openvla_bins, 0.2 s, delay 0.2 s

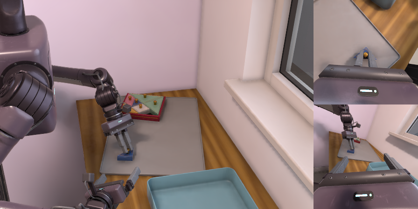R -111 211 1258, 30 -40 86, 87 -25 -42, 110. L -109 164 1560, 36 93 8, -72 33 -61, 13. Base. Camera 959, 1 -87 -49

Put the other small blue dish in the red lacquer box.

128 128 128 128 128 128 255 129 118 122 128 128 128 1 128 128 128
